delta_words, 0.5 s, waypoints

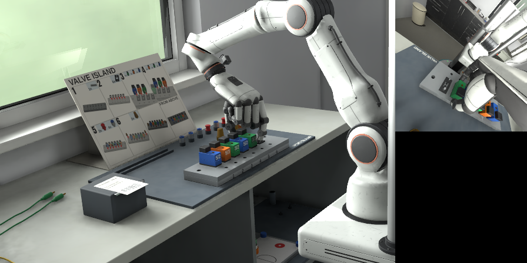R 99 585 1849, 1 100 -3, 79 -2 -61, 44, tips 22 21 176, 22 111 178, 9 61 102, -14 58 88, -31 56 80. Base. Camera 656, -2 29 96, 100 8 0

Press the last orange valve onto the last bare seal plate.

R up 32 away 15 ccw 7 close 1t500501500i500500500m500501503r500500506l501500504 B500500500
